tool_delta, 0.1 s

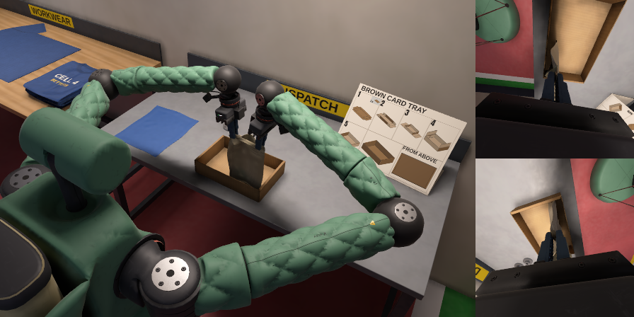R 91 812 1009, -8 99 9, -61 2 -80, 8. L 2 811 1067, 11 99 -5, 60 -2 80, 4. Base. Camera 1054, 1 65 76, 100 -2 0

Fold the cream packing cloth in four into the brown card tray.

R500487508500500500497 L502514508500500500502 B500500500
